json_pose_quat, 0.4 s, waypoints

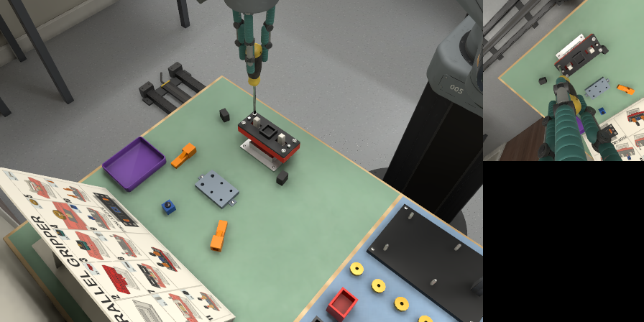R 363 -368 241, 0 0 -100, -7 100 0, 34. Base. Camera 840 80 809, -40 -41 -82, -69 72 -3
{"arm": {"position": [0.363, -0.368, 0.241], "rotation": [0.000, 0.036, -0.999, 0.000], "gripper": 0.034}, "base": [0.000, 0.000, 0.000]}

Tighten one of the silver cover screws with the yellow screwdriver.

{"arm": {"position": [0.365, -0.364, 0.241], "rotation": [-0.001, 0.492, -0.871, 0.001], "gripper": 0.022}}
